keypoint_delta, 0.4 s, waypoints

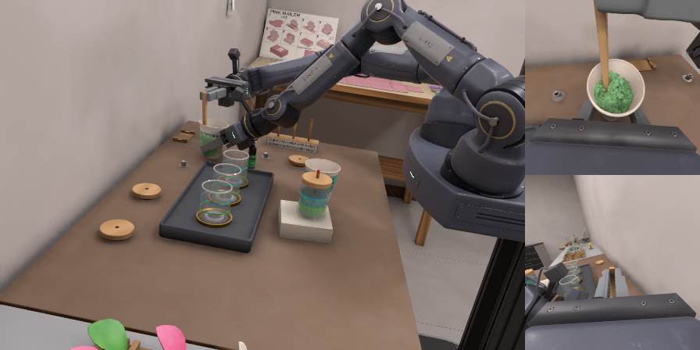R -103 304 1194, -45 4 -89, -89 6 45, 9. L -80 433 1191, -74 59 32, 40 0 92, 52. Base. Camera 462, 5 39 92, 99 -12 0

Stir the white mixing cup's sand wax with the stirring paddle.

R503494500490501504506499496 L499499500501502495504502503 B500500500
